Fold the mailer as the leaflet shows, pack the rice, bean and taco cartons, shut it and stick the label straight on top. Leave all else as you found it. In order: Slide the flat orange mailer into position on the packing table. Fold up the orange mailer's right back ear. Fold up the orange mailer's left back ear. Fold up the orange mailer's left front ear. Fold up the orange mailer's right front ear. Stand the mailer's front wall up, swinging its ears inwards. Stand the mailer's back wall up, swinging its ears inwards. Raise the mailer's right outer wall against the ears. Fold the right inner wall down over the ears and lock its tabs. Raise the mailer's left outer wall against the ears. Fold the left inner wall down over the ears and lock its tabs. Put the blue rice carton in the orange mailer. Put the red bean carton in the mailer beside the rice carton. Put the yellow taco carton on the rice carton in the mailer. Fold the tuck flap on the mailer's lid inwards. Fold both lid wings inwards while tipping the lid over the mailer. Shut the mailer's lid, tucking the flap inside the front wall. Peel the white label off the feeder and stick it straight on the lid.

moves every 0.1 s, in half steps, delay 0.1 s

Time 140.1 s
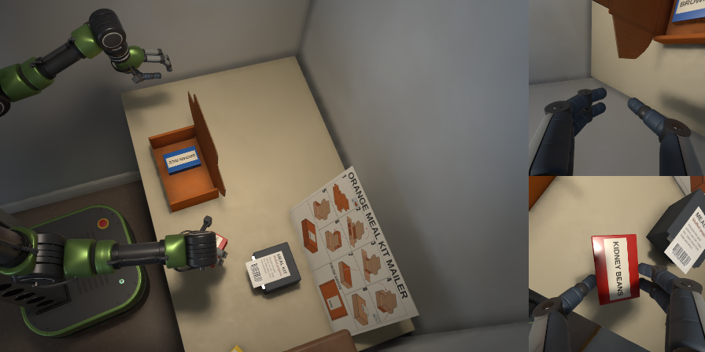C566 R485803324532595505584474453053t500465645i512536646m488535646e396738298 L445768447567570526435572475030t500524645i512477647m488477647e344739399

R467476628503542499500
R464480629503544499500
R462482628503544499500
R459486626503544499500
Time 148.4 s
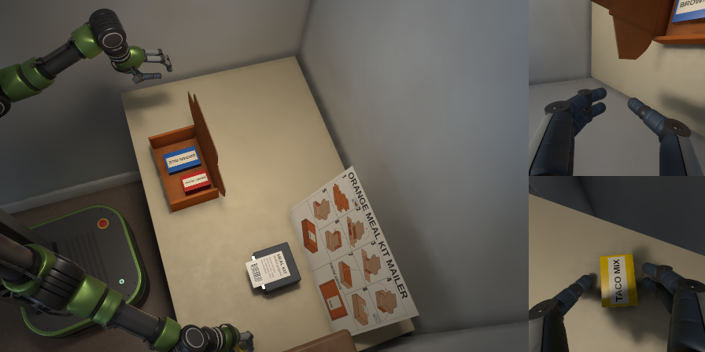C566 R510826248539585463431500427069t500456645i512542646m488543647e407736286 L445768447567570526435572475030t500524645i512477647m488477647e344739399

Ri500495500m500495500
Rt500505500i500495500m500495500
Rt500505500i500495500m500495500
Rt500505500i500495500m500495500
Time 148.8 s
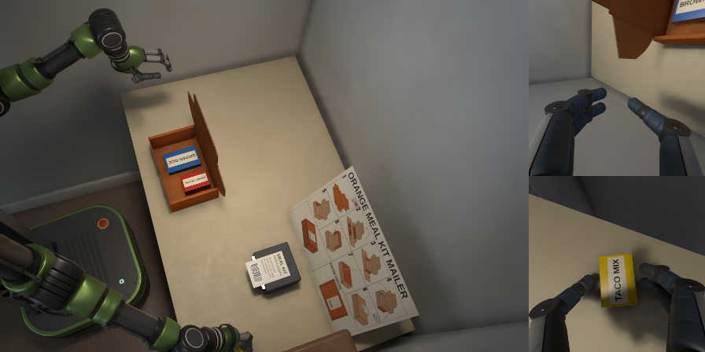C566 R510826249539585463431500427060t500461645i512538646m488538647e407736286 L445768447567570526435572475030t500524645i512477647m488477647e344739399

Rt500505500i500495500m500495500
Rt500505500i500495500m500495500
Rt500505500i500495500m500495500
Rt500505500i500495500m500495500
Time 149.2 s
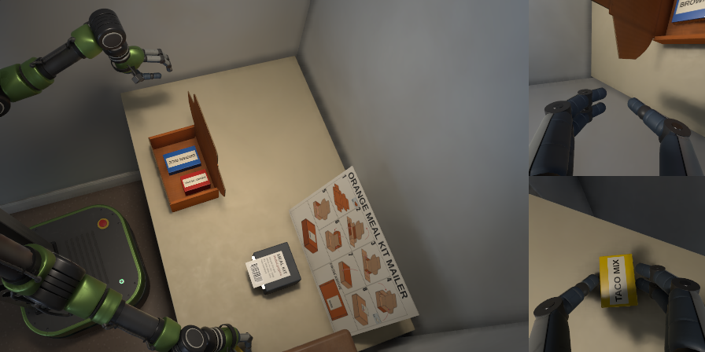C566 R510826248539585463431500427048t500467645i512532647m488532647e407736286 L445768447567570526435572475030t500524645i512477647m488477647e344739399

Rt500499500i500495500m500499500
Rt500501500i500499500m500499500
Rt500505499i500497499m500496499
Rt500510498i500496499m500494499
Rt500510498i500494499m500493499
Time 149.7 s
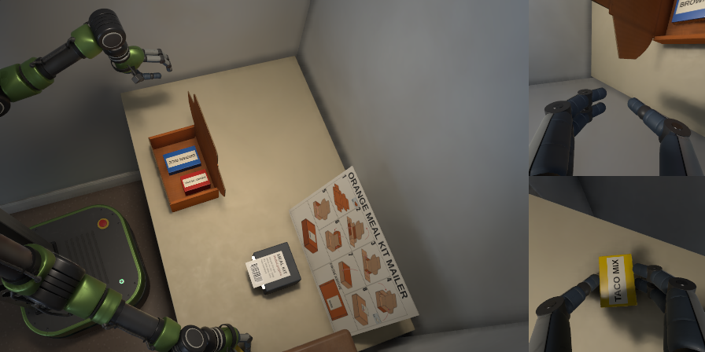C566 R510826249539585463431500427044t500469645i512530647m488530647e407736286 L445768447567570526435572475030t500524645i512477647m488477647e344739399

Ri500493499m500492499
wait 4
R497498501
hold
hold
R486468518500498500500
R474438539500496500500
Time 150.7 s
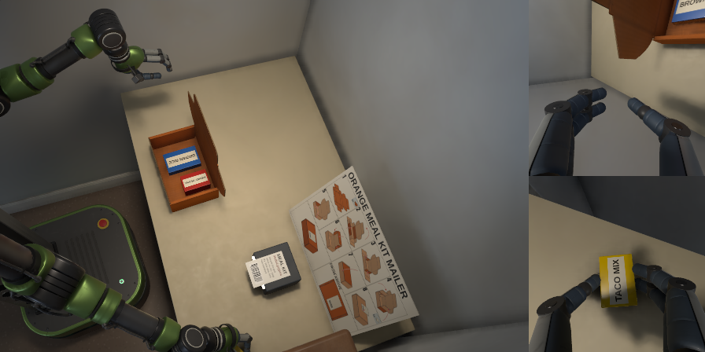C566 R510826249539585463431500427043t500470645i512529647m488530647e406736287 L445768447567570526435572475030t500524645i512477647m488477647e344739399

R462430571500490500500
R456442599501482498500t500509498m500489497
R452460617501478498500
R452470626500474500500
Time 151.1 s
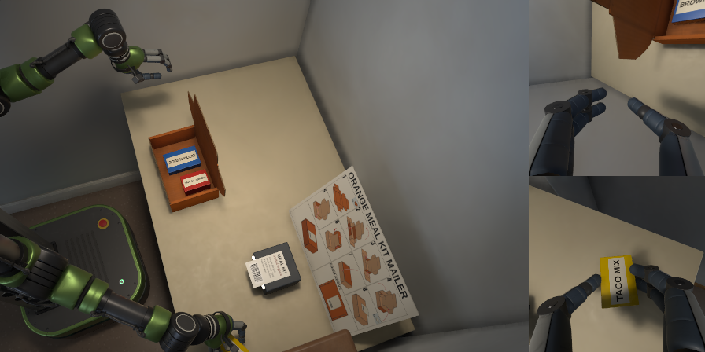C566 R504815261541585466436500423040t500471645i512526646m488531647e391739294 L444768447567570526435572475030t500524645i512477647m488477647e344739399

R456474627500474500500
R456478627500474500500
R456478627501474498500
R454478626500472500500
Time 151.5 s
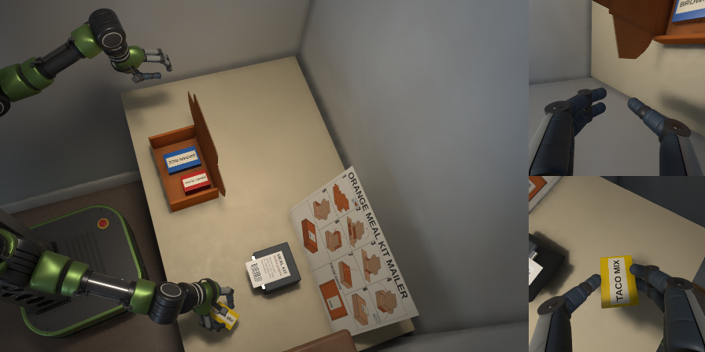C566 R497811283546585472449499414040t500471645i512526646m488531647e379739297 L445768447567570526435572475030t500524645i512477647m488477647e344739399

R454478626502472501500
R454480626502472501500
R456482627503472499500
R456482627503472499500
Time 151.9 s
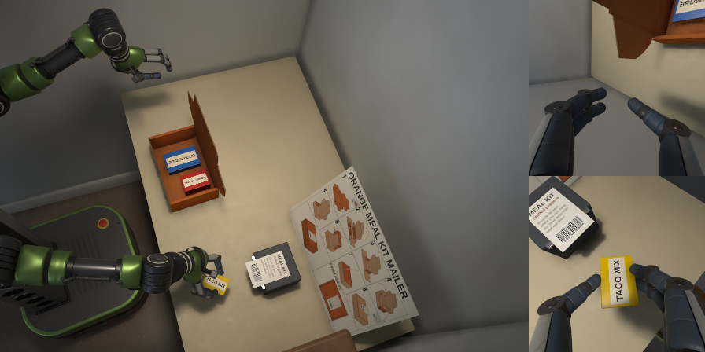C566 R489808305549585480463499407040t500471645i512526646m488531647e371738295 L444768447567570526435572475030t500524645i512477647m488477647e344739399

R456482627503472499500
R456484627502472501500
R458484628500472500500
R456486627500470500500
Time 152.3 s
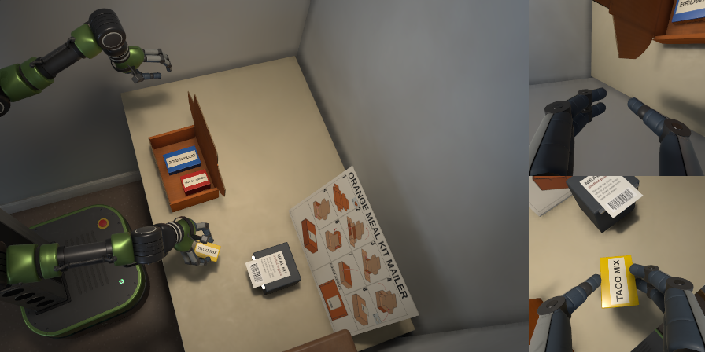C566 R482805327552585488478500402040t500471645i512526646m488531647e369737290 L445768447567570526435572475030t500524645i512477647m488477647e344739399

R456486627500470500500
R456486627502470501500
R457488630502470501500
R457488630502470501500
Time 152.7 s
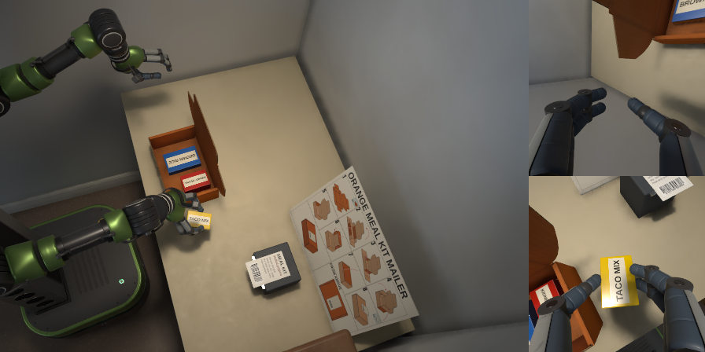C566 R475803349553585497495499400040t500471645i512526646m488531647e373738288 L445768447567570526435572475030t500524645i512477647m488477647e344739399

R457490630502470501500
R457490630502470501500
R458492628502470501500
R458492628502468501500
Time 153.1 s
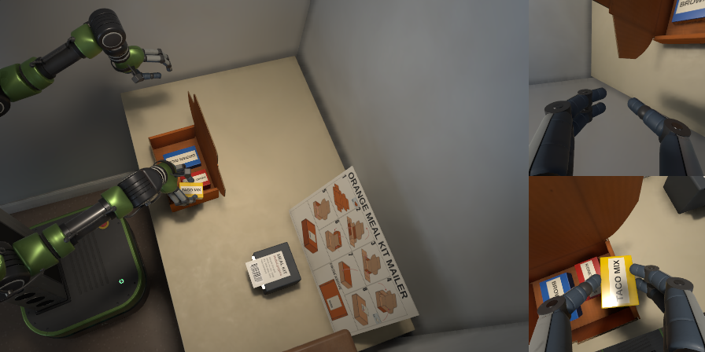C566 R468801371553585506513499401040t500471645i512526646m488531647e381739291 L445768447567570526435572475030t500524645i512477647m488477647e344739399

R458494628502468501500
R460496624502470501500
R465502607502474501500
R472508582500480500500
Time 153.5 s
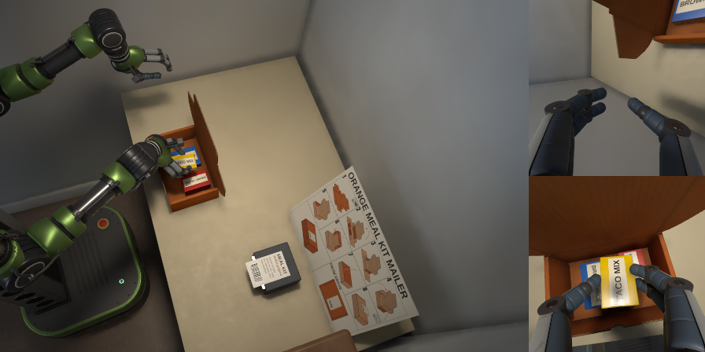C566 R461801393551585516530500405040t500471645i512526646m488531647e388739300 L445768447567570526435572475030t500524645i512477647m488477647e344739399

R481510546
hold
R497500503502498501500
hold
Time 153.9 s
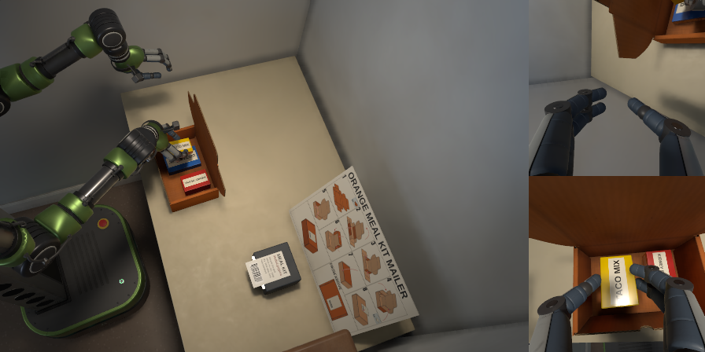C566 R458802402550585519536499407040t500471645i512526646m488531647e390738304 L444768447567570526435572475030t500524645i512477647m488477647e344739399

hold
hold
hold
hold
hold
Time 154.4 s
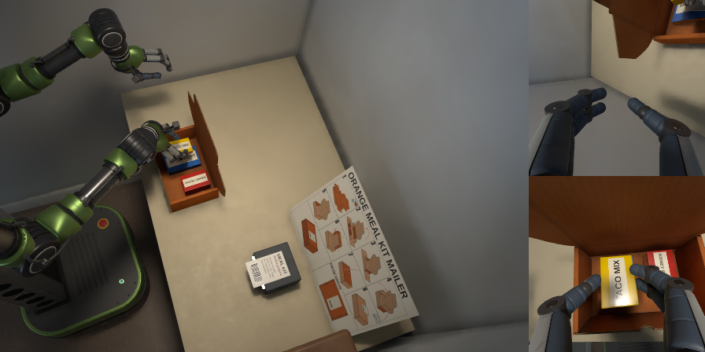C566 R458802402549585520537500407040t500471645i512526646m488531647e390738304 L444768447567570526435572475030t500524645i512477647m488477647e344739399

R499500497
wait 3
R499528497
R499556497
R499578497
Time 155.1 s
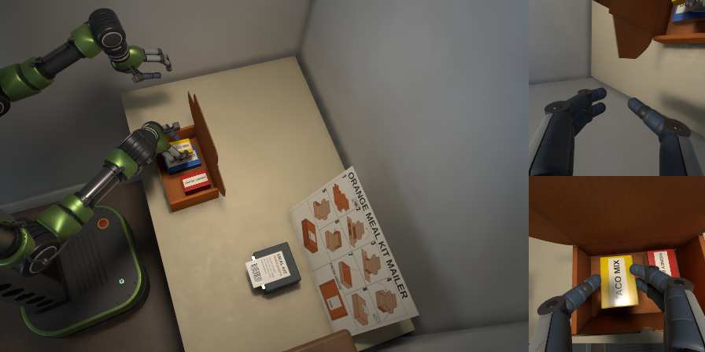C566 R458806401549585520537500407040t500471645i512526646m488531647e391738304 L444768447567570526435572475030t500524645i512477647m488477647e344739399

R498574499
R498560499
R498542499t500506499i500499500m500492498
R499522497t500502500m500497500
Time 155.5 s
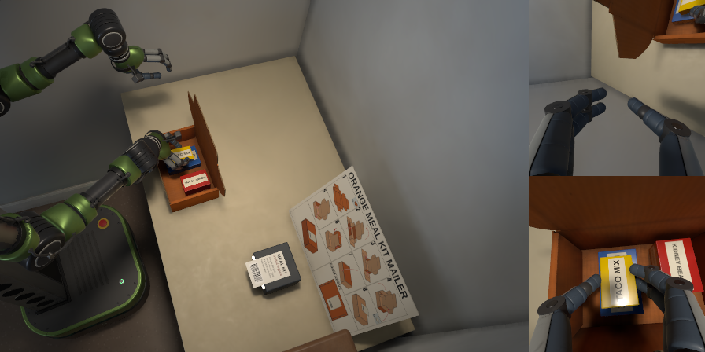C566 R458818401550585520537500407040t500471645i512526646m488531647e393738307 L445768447567570526435572475030t500524645i512477647m488477647e344739399

Rt500499500i500501500m500501500
Rt500498500i500502500m500502500
Rt500497500i500504501m500503500
Rt500496500i500506501m500504500
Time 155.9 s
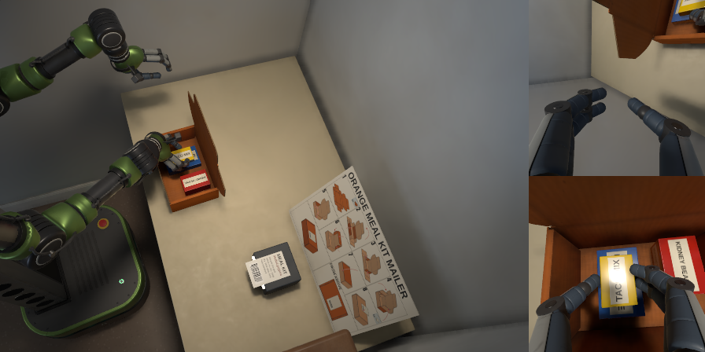C566 R459818401550584520537500407044t500468645i512526645m488533647e393738308 L444768447567570526435572475030t500524645i512477647m488477647e344739399

Rt500496500i500510501
Ri500510501
Ri500509501m500500499
Rt500499500i500506501
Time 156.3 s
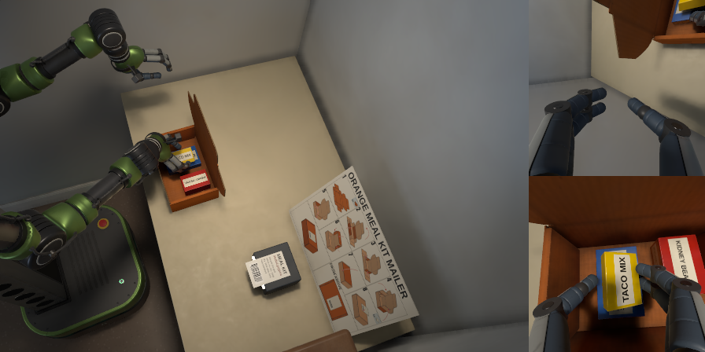C566 R458819401549585520537500407055t500465645i512537646m488536647e393738308 L445768447567570526435572475030t500524645i512477647m488477647e344739399

R498498499i500501500
Ri500497500
hold
hold
hold
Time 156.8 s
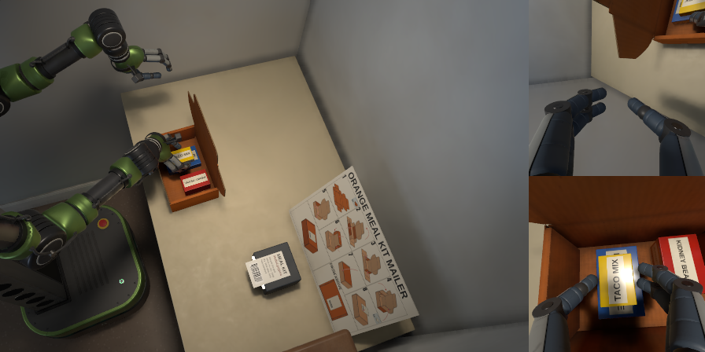C566 R458819401549585520537500407054t500464645i512536647m488535646e393738308 L444768447567570526435572475030t500524645i512477647m488477647e344739399

R498476499 L514478473
R498454499 L531458446
R498436499 L550448417
R501432494t500504500i500496499m500496500 L560456400
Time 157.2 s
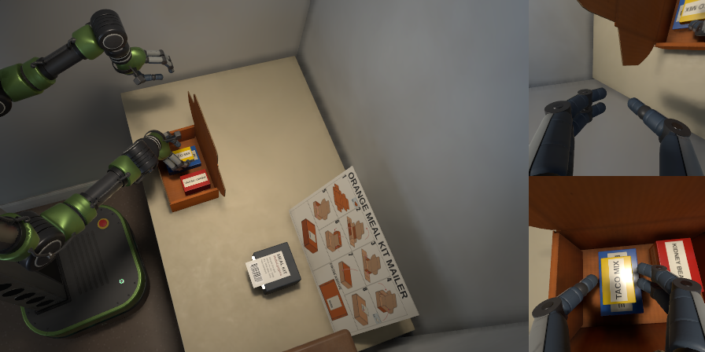C566 R458813402549585520537500407054t500464645i512536647m488535646e392738306 L449763440567570526435572475030t500524645i512477647m488477647e347738399

R506430472497490497500t500512500i500488499m500488500 L566464392
R517430448495478491500i500488500 L568468388
R524438423491466485500t500502500i500498500m500499500 L568468388
R529448412490460483500t500505499i500496500m500496500 L568468388
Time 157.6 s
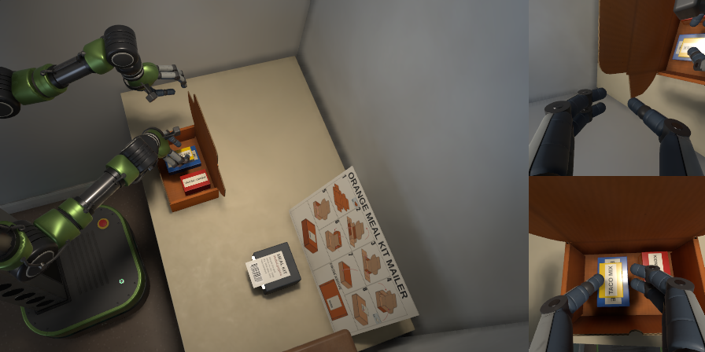C566 R461802395551583523546496411035t500474645i512526646m488526646e388739299 L460758422567570527435572475030t500524645i512477647m488477647e355738399

R530456408491458481500t500501500i500500501m500500501 L568468388
R532460409491456481500t500504500i500497500m500497500 L568472392
R534460414491456481500t500501501i500497500m500497500 L563480414
R536460420491456481500t500502499i500497499 L556490439
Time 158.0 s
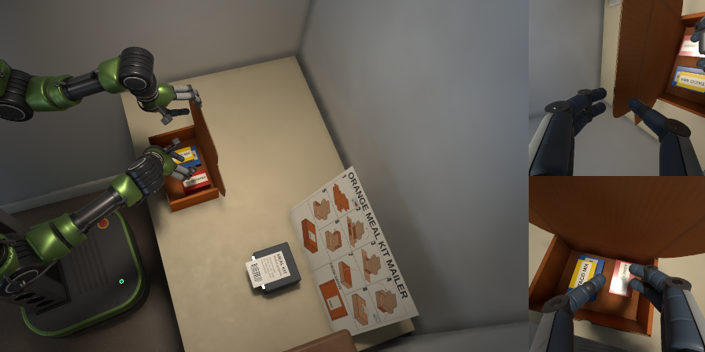C566 R466794379553579532566486426030t500477645i512524647m488524647e382739294 L472753404567570527435572475030t500524645i512477647m488477647e367735396

R539460428489458480500t500499500i500499500m500499500 L536498468
R543460434489458480500t500499500i500499500
R544460441489456480500
R546460446488456482500
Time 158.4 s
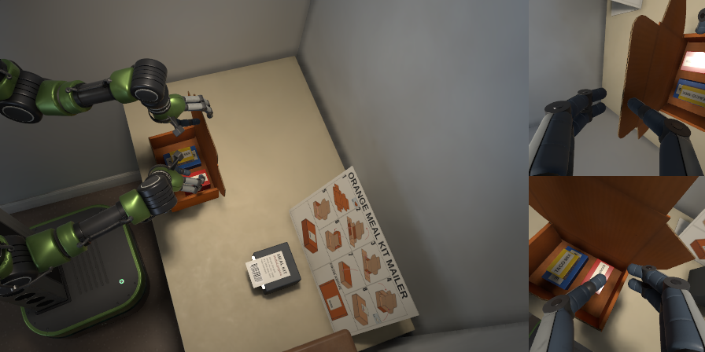C566 R473788368552575542580474446029t500476645i512523646m488523647e382739294 L477753400567570526435572475030t500524645i512477647m488477647e371733395

R550460452488456482500
R554460458488458482500 L497498501
R557460466489458480500
R557460471489456480500
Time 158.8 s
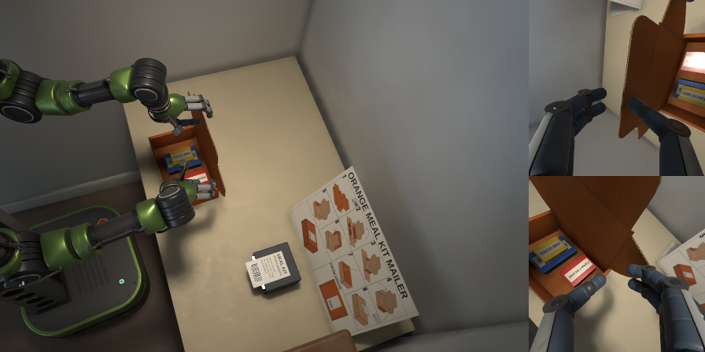C566 R482781360548572550588462470029t500476645i512522646m488523647e390739298 L477753400567570526435572475030t500524645i512477647m488477647e371733395

R557460475491456481500
R556460477490458483500
R549464483491464485500
R538472489492472488500
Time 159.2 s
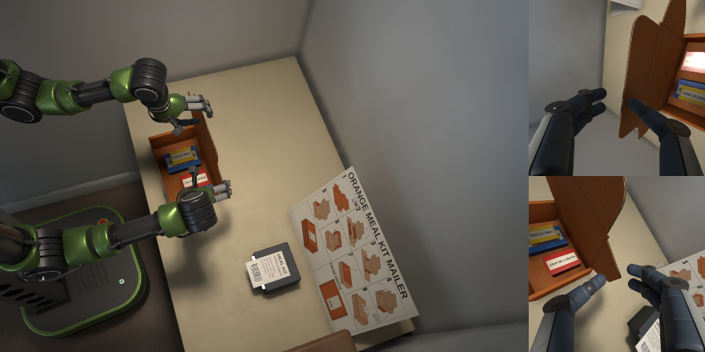C566 R492774357542570558587451495029t500476645i512522646m488523647e401737300 L477753400567570526435572475030t500524645i512477647m488477647e371734395

R523482493
R508492497497492497500
R500496500
hold
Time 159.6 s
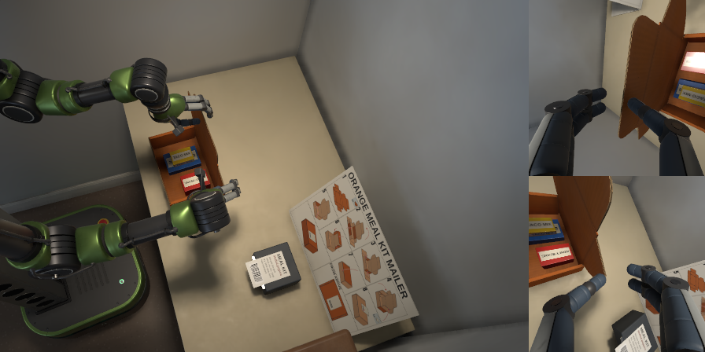C566 R495772356540570560586449502029t500476645i512522646m488523647e405736301 L477753400567570526435572475030t500524645i512477647m488477647e371734395

hold
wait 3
R497498503
hold
hold
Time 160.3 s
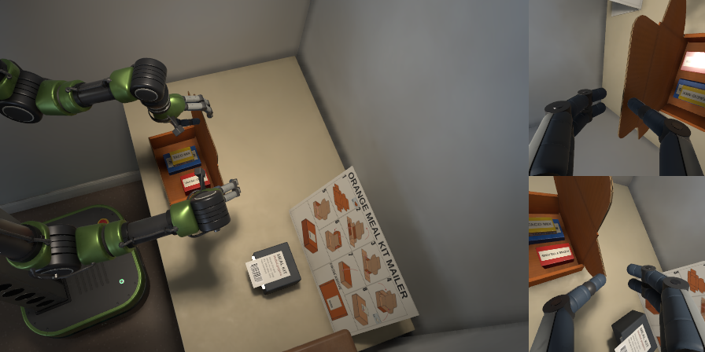C566 R495772356540570560586449502029t500476645i512522646m488523647e405736301 L477753400567570526435572475030t500524645i512477647m488477647e371734395

hold
hold
L500518500499500502500
L502536501498500505500
L503552503496500509500
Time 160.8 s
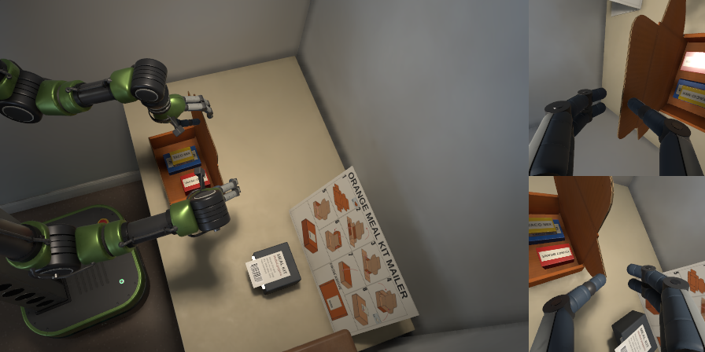C566 R495772356540570560586449502029t500476645i512522646m488523647e405736301 L477755400566570526434571474030t500524645i512477647m488477647e371734395

L503552503495500511500
L501538503
hold
hold
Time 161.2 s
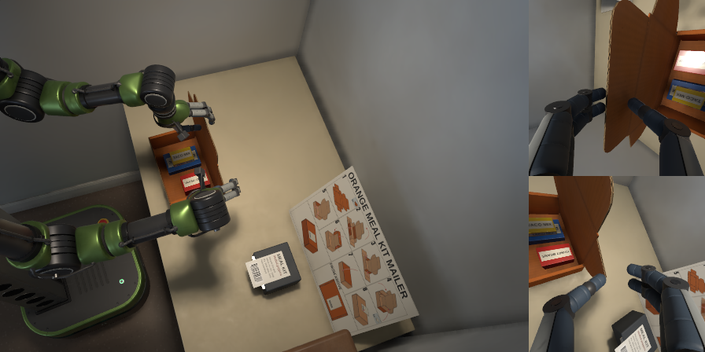C566 R495772356540570559586449502029t500476645i512522646m488523647e405736301 L478763400563574524431567473030t500524645i512477647m488477647e372733395

Lt500496500i500504500m500504500
Lt500495500i500505500m500505500
Lt500495500i500505500m500505500
Lt500495500i500505500m500505500
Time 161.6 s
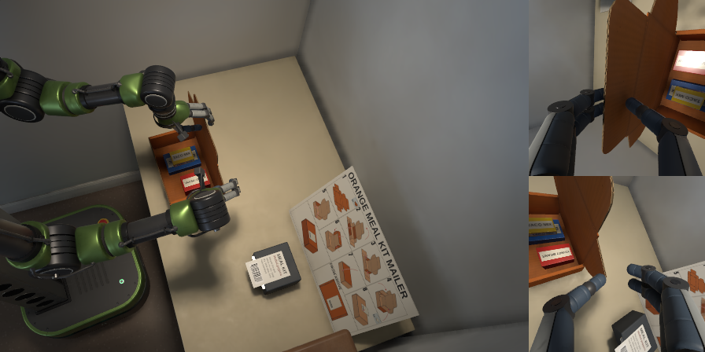C566 R495772356540570560586449502029t500476645i512522646m488523647e405736301 L478763400563574524431567473021t500519645i512482647m488482647e372733395

Lt500495500i500505500m500505500
Lt500495500i500505500m500505500
Lt500495500i500505500m500505500
Lt500495500i500505500m500505500
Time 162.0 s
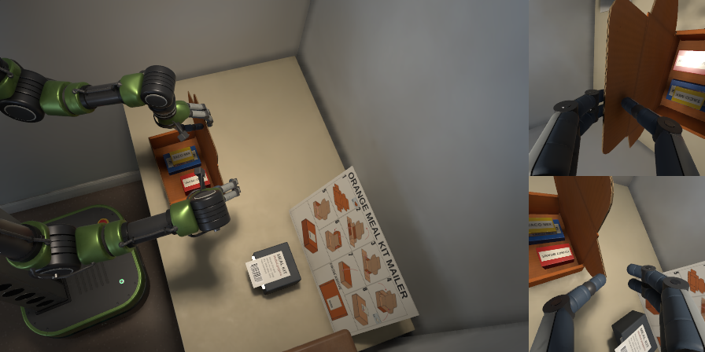C566 R495772356540570560586449502029t500476645i512522646m488523647e405736301 L478763400563574524431567473009t500513645i512487647m488487647e372733395

Lt500495500i500505500m500505500
Lt500501500i500503500m500503500
Lt500489495i500509496m500509496
Lt500477487i500518491m500518491
L494500499t500469480i500524486m500524486
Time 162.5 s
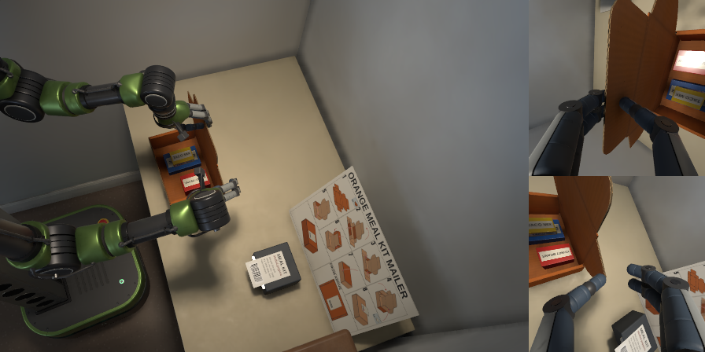C566 R495772356540570560586449502029t500476645i512522646m488523647e405736301 L478763400562574524431567473003t500510645i512491647m488491647e372733395

L475500491t500472481
L451502482t500473483i500523487m500523487
L436506476502500495500t500474484
L436512476506500487500
